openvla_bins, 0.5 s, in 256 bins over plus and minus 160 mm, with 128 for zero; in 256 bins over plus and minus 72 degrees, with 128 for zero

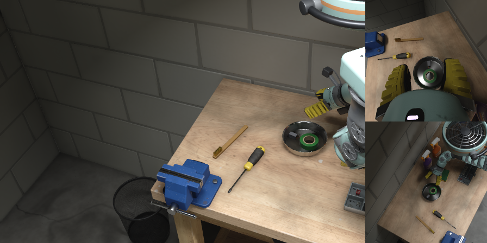R 419 -55 1642, -56 22 80, 56 -61 56, 62. Camera 1332, -12 -72 -68

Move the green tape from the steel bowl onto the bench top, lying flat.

133 154 153 128 128 128 178
